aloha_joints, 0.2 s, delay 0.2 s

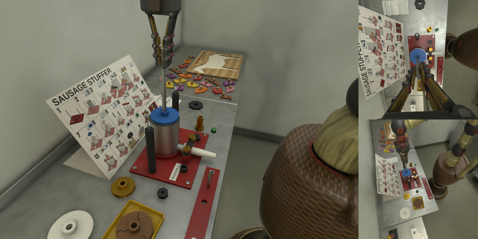R joints -17 1 24 85 0 69 -89, 547 161 354, -1 0 -100, -96 -27 1, 12. Torso joints 261. Camera 185 618 560, 45 -68 -58, -83 -56 2
[-0.298, 0.012, 0.427, 1.492, 0.003, 1.212, -1.552, 0.09, 0.261]

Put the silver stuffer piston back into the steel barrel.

[-0.298, 0.015, 0.449, 1.511, 0.002, 1.168, -1.552, 0.05, 0.261]
